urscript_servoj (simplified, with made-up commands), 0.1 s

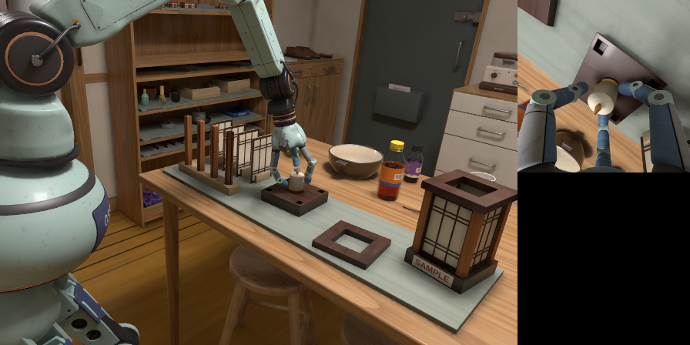R joints -23 48 93 -37 27 -71, 537 181 80, 24 -14 -96, -55 80 -25, 51, tips 0 -34 146, 29 17 146, -29 16 146. Torso joints 285. Base. Camera 156 -765 510, 26 89 -38, 96 -26 6
servoj([-0.4035, 0.8453, 1.6176, -0.6381, 0.4754, -1.2321])
rq_move(163)
set_thumb([0.000, -0.034, 0.146])
set_index([0.029, 0.017, 0.146])
set_middle([-0.029, 0.016, 0.146])
set_torso([0.285])
set_base([0.000, 0.000, 0.0000])

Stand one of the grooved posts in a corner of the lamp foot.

servoj([-0.4039, 0.8385, 1.6207, -0.6348, 0.4782, -1.2357])
rq_move(162)
set_middle([-0.030, 0.016, 0.146])
